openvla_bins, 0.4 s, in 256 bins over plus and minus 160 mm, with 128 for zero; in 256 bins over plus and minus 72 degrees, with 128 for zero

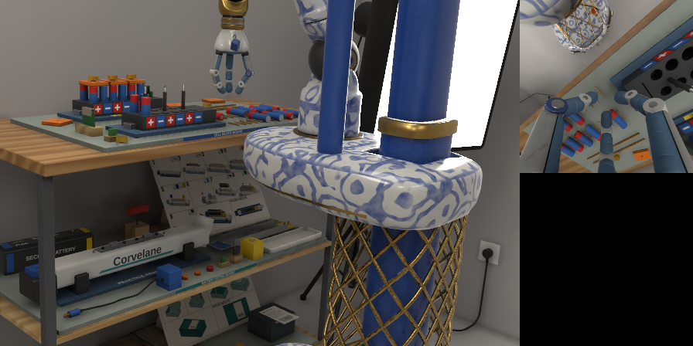R -77 -221 1727, -5 97 24, -92 -13 36, 29, tips 0 -23 147, 19 11 146, -19 11 147. Base. Camera 1186, 5 -97 -24

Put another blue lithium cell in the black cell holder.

184 144 179 126 155 135 55 128 128 128 128 128 128 128 128 128 128 128 128
